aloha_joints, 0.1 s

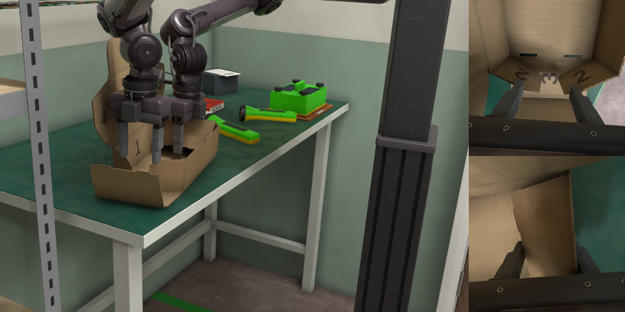R joints 50 8 -87 73 -72 -40 147, 392 21 37, 5 -2 -100, 1 -100 2, 58. L joints 52 56 -84 103 -68 -27 42, 383 245 85, 2 2 -100, -100 -1 -2, 64. Torso joints 856. Base. Camera -151 1157 458, 32 -89 -33, -93 -36 4
[0.912, 0.973, -1.465, 1.803, -1.194, -0.471, 0.737, 0.58, 0.870, 0.148, -1.510, 1.281, -1.263, -0.697, 2.560, 0.53, 0.856, 0.000, 0.000, 0.000]

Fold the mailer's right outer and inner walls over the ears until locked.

[0.899, 0.958, -1.473, 1.778, -1.173, -0.462, 0.722, 0.60, 0.884, 0.141, -1.521, 1.275, -1.274, -0.633, 2.576, 0.51, 0.854, 0.000, 0.000, 0.000]
